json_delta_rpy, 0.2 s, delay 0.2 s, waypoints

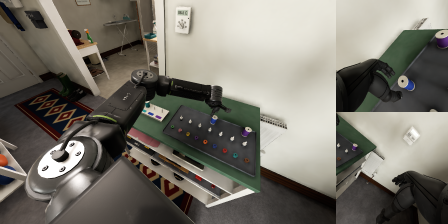R 375 -428 282, 0 0 -100, 100 0 0, 81, tips 13 -10 103, 18 89 104, 3 90 105, -11 90 102, -24 88 86. L 635 113 86, -1 0 -100, -100 4 1, 42, tips 12 -12 104, 20 -66 105, 5 -67 105, -8 -34 55, -18 -32 50. Base. Head 38 46. Camera 117 47 558, 55 43 -72, 61 -79 0

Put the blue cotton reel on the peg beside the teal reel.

{"right": {"position": {"x": 0.1, "y": 0.2, "z": 0.5}}, "left": {"position": {"x": 5.8, "y": -14.3, "z": -9.6}, "rotation": {"roll": -0.2, "pitch": -0.3, "yaw": -0.7}, "thumb": {"thumb_x": -0.1, "thumb_y": -0.1, "thumb_z": 0.0}, "index": {"index_x": -0.1, "index_y": 0.2, "index_z": 0.0}, "middle": {"middle_x": 0.0, "middle_y": -0.1, "middle_z": 0.0}, "ring": {"ring_x": 0.0, "ring_y": -0.1, "ring_z": 0.1}, "little": {"little_x": -0.7, "little_y": -0.8, "little_z": -0.6}}, "base": {"forward": 0.2, "left": -0.2, "turn_left": 0.0}, "head": {"pan": -0.1, "tilt": 0.0}}
